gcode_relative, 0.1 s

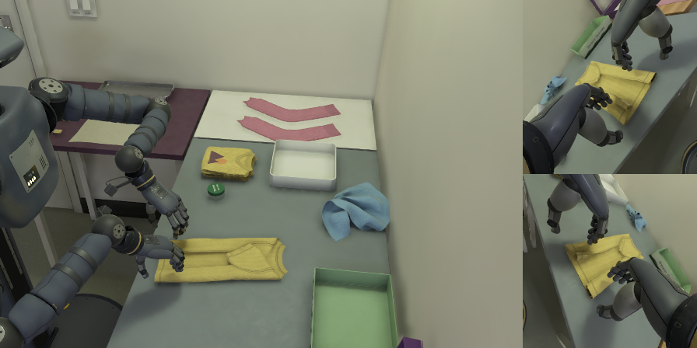R 449 -103 60, 0 0 -100, 78 62 0, 60, tips 15 9 124, 21 84 125, 4 84 125, -13 85 122, -28 87 109. L 427 39 61, 0 0 -100, -93 37 0, 59, tips 15 -10 124, 21 -84 125, 4 -84 125, -13 -85 122, -28 -87 109. Base. Camera 800 -962 1042, -8 79 -60, 99 11 1

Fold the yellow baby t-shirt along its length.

T1 G91 G1 X0.0 Y0.0 Z0.0 A0.0 B0.0 C0.0 S60.2
T2 G91 G1 X0.0 Y0.0 Z0.0 A0.0 B0.0 C0.0 S59.5
M100 (base) 0.7 0.0 0.0
